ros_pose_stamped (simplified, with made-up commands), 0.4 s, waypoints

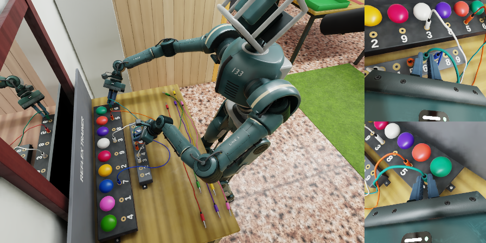R 643 -318 86, 44 57 -70, 79 -61 0, 11. L 539 -27 86, 64 -31 -70, -43 -90 1, 12. Base. Camera 511 611 930, -20 -61 -76, -96 29 2
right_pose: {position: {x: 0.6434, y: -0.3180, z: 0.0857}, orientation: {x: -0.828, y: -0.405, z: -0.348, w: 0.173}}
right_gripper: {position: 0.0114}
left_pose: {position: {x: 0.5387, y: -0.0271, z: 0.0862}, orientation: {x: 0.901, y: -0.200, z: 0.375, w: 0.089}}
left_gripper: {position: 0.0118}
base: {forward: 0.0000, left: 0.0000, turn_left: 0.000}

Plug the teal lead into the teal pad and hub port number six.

right_pose: {position: {x: 0.6444, y: -0.3180, z: 0.0828}, orientation: {x: -0.828, y: -0.405, z: -0.348, w: 0.172}}
right_gripper: {position: 0.0003}
left_pose: {position: {x: 0.5386, y: -0.0267, z: 0.0819}, orientation: {x: 0.901, y: -0.200, z: 0.374, w: 0.087}}
left_gripper: {position: 0.0000}
base: {forward: -0.0002, left: 0.0001, turn_left: 0.000}
